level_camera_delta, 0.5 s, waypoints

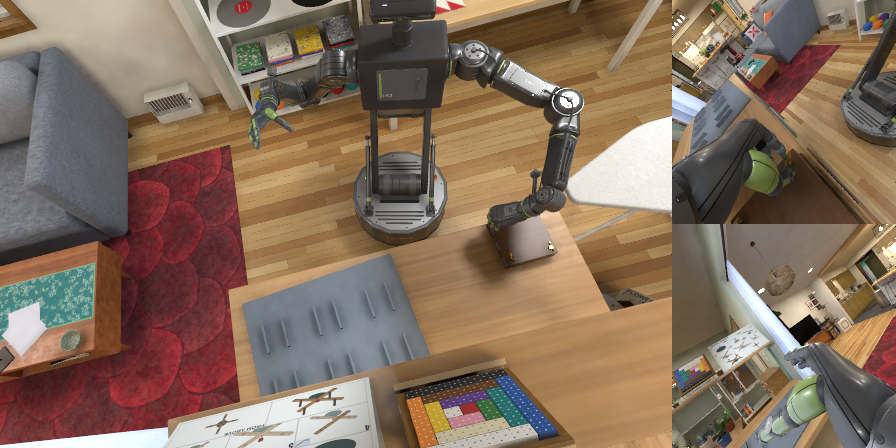R -336 1015 770, 56 8 -83, -77 -32 -55, 96, tips 15 -12 123, 21 106 124, 4 106 125, -13 107 122, -28 104 102. L 374 1315 557, 0 100 -1, 100 0 -6, 2, tips 16 -35 123, 16 -60 125, 6 -44 66, -10 -42 59, -22 -40 53. Base. Camera 2226, -12 91 40, 99 14 0

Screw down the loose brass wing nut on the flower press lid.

R498501499 L499492499500538499501t500501501i500498501m500500500r500500499l500500500 B500500500
